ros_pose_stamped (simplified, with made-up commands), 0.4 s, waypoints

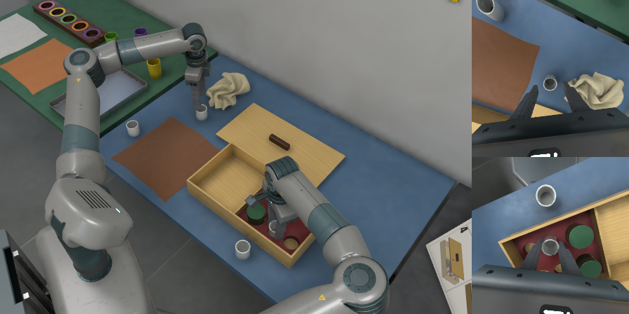R 525 42 41, 0 0 -100, 16 99 0, 41. L 548 590 85, 0 0 -100, 63 78 0, 64. Base. Camera 118 -486 1153, 30 56 -77, 88 -48 -1
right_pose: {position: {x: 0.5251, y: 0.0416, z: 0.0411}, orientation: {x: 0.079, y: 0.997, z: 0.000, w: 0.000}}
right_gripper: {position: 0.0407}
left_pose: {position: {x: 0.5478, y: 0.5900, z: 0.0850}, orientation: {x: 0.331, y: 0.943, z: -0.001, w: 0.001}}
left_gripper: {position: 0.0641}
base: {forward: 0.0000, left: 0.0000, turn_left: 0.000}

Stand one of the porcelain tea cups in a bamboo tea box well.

right_pose: {position: {x: 0.5250, y: 0.0422, z: 0.0412}, orientation: {x: 0.079, y: 0.997, z: 0.001, w: -0.001}}
right_gripper: {position: 0.0557}
left_pose: {position: {x: 0.5486, y: 0.5902, z: 0.0723}, orientation: {x: 0.331, y: 0.943, z: -0.001, w: 0.001}}
